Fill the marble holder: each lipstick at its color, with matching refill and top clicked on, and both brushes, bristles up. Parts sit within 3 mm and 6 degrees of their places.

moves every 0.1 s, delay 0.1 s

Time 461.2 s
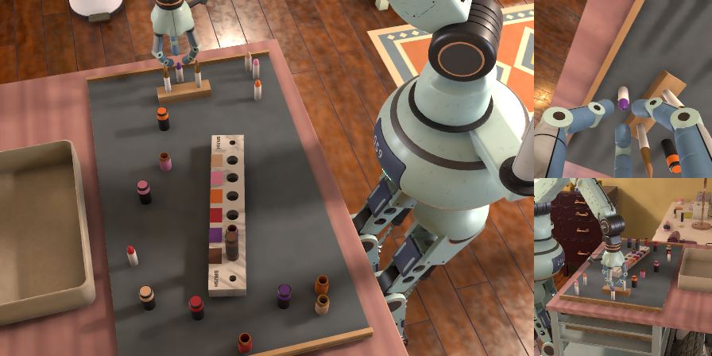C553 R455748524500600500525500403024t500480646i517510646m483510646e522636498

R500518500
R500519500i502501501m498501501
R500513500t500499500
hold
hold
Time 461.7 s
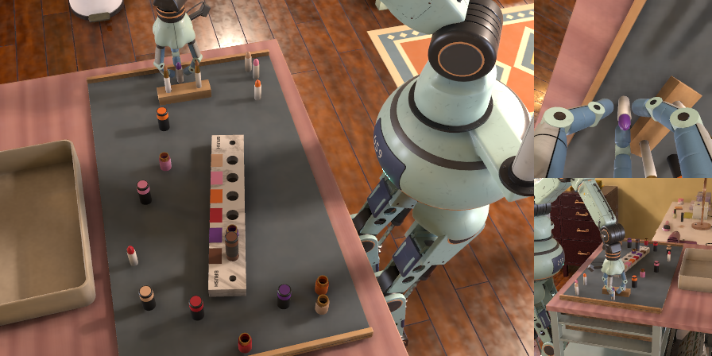C553 R455755524500600500525500403025t500479647i518510647m482510647e520639499

hold
R500500499500501500500t500506500i496498500m504498500
hold
R501500500i495497500m505498500
Rt500506500i495497500m505497500
Rt500505500i495497500m505497500
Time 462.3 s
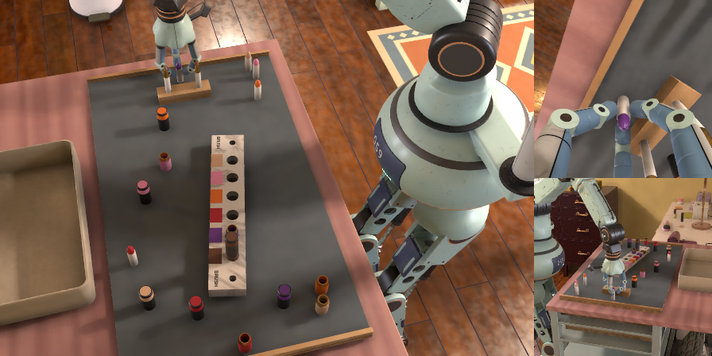C553 R455755524500600500524500403014t500485647i513508647m487508647e520639499

R500499500t500506500i495497500m505497500
R500494500t500506496i492495495m508495495
R500486499t500516490i479488485m521488485
R501472497t500525482i469482473m531482473
R502462493t500527481i468482471m532481471
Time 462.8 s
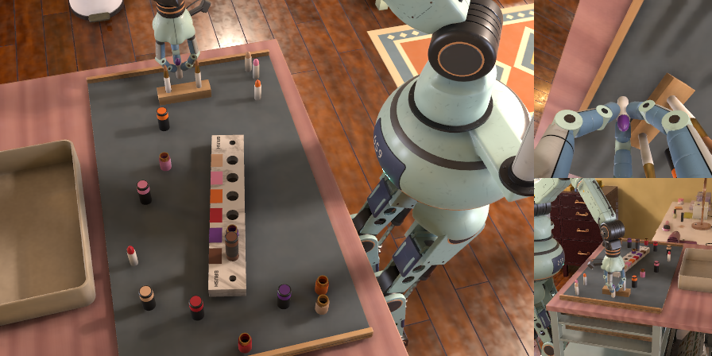C553 R455750524500600500524500403009t500488646i511506646m489507646e521638499

R506458482499501500500t500526482i468482472m532482472
R510460469499502500500t500525483
R513468459500502499500i469482473
R514476453500502499500m532481472
R515484450
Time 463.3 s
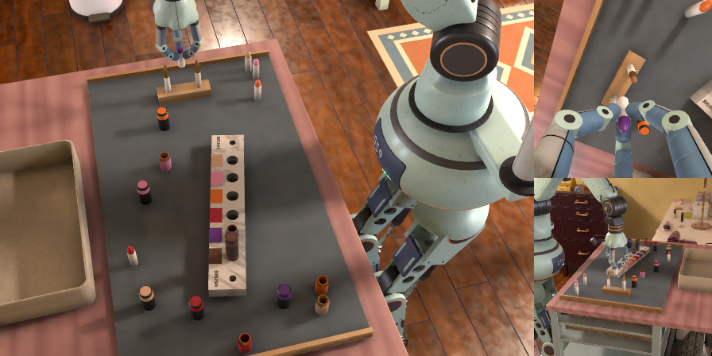C553 R460729506500600500521500402008t500489646i510506646m489507646e533621487

R516490450500502500500
R516494449
R517496447499501499500
R517499447499502499500
R517502447
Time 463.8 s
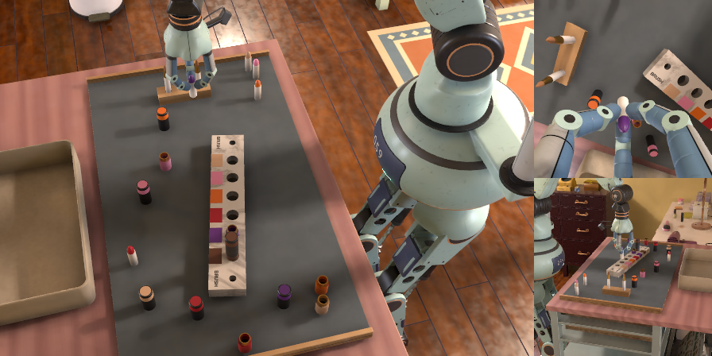C553 R469726477500600500518500402008t500489646i510506646m489507646e541614475

R516504447500502500500
R516505448
R516506448499501499500
R516507448499502499500
R517510448
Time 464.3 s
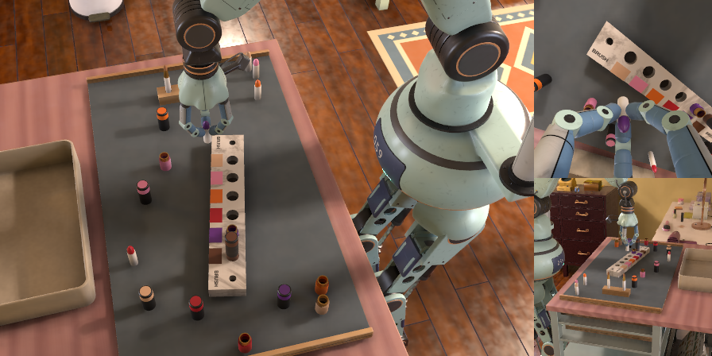C553 R478729448500600501515501401008t500489646i510506646m489507646e545613464

R516511449499502500500
R515512449499502500500
R516514449
R515515454500501500500
R512515461
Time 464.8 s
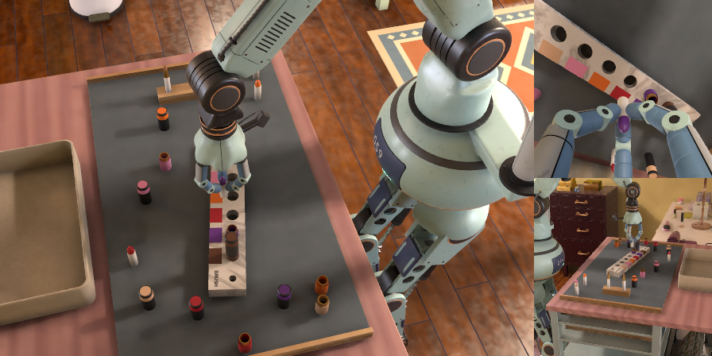C553 R486736420500600501512501401008t500489646i510506646m489507646e545616451

R508514474
R504511485
R501505494
hold
hold
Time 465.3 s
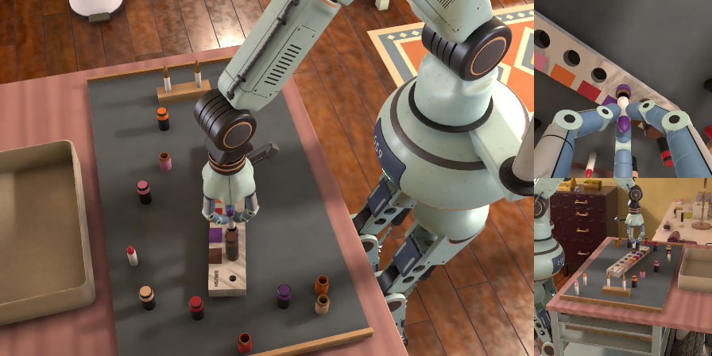C553 R489740412500600500512500401008t500489646i510506646m489507646e543619446

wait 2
R500503500
R500505500
R501506500
R500505500
R500506500
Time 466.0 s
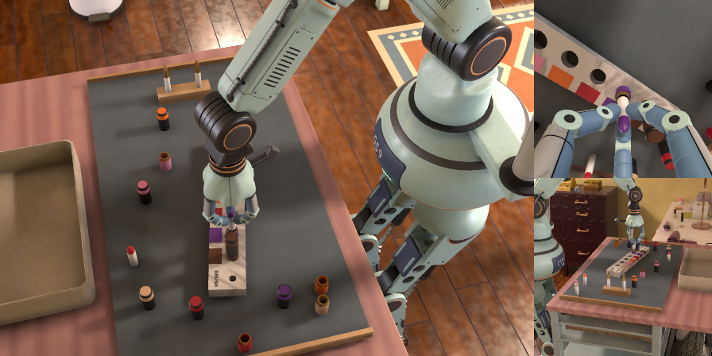C553 R489743412500600500512500401008t500489646i510506646m489507646e542620446

R500508500
R500510500
R500512500
R500518500
R500520500t500524484i468483473m532481471
